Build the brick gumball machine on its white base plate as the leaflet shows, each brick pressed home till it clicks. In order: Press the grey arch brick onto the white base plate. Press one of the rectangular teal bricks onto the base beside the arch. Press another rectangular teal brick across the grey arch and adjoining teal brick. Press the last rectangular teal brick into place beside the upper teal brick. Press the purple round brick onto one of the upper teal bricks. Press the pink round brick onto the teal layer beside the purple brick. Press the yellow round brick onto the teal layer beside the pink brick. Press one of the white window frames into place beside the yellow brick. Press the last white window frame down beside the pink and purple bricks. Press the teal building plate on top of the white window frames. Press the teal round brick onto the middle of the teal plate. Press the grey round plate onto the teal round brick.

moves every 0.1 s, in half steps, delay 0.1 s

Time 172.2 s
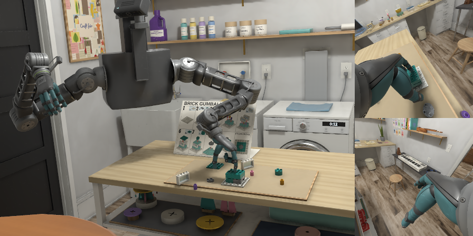C512 R386558618542591503506500400096t515488623i521606624m504606625r487607622e320579688 L540638642485597482410494543048t515496625i515409625m507457574r490460566e582574731

L495538515
L495544518i499503501
L495550521i498504501
L492554521
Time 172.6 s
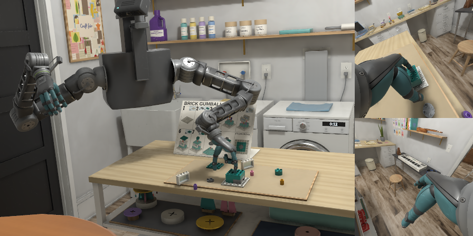C512 R386558618542591503506500400096t515488623i521606624m504606625r487607622e320579688 L540640643488597479410498543048t515496625i516409625m507457574r490460566e582575732

L492556521
L492550518i497504501e499504499
L494536511e500498494
L496518504i496505501e502494493
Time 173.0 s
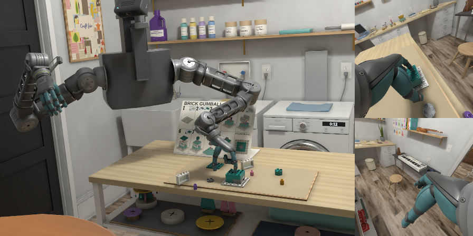C512 R386558618542591503506500400096t515488623i521606624m504606625r487607622e320579688 L540640643490597477410501543049t515496625i517408625m507457574r490460566e582575733

L497500497i496506501e502492493
L499490496
L500492497i497507500
hold
